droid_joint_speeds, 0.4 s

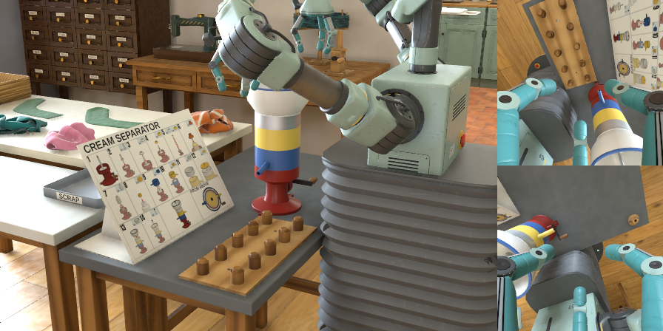R joints 134 40 -90 100 -106 143 -24, 376 -202 413, 0 0 -100, -81 -58 0, 69, tips 0 -43 146, 37 21 146, -37 21 146. L joints 135 49 -94 105 -108 142 18, 371 256 382, 0 0 -100, 98 19 0, 67, tips 0 42 146, 36 -21 146, -36 -21 147. Torso joints 226. Base. Camera -325 1525 675, 45 -84 -32, -88 -47 0

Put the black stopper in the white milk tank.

[0.01, 0.03, -0.02, 0.01, 0.00, 0.01, -0.02, 0.51, 0.000, 0.000, 0.000, 0.000, 0.000, 0.000, 0.000, 0.000, 0.000, 0.00, 0.00, 0.00, 0.00, 0.00, 0.00, 0.00, 0.52, 0.000, 0.000, 0.000, 0.000, 0.000, 0.000, 0.000, 0.000, 0.000, 0.000, 0.000, 0.000, 0.000]
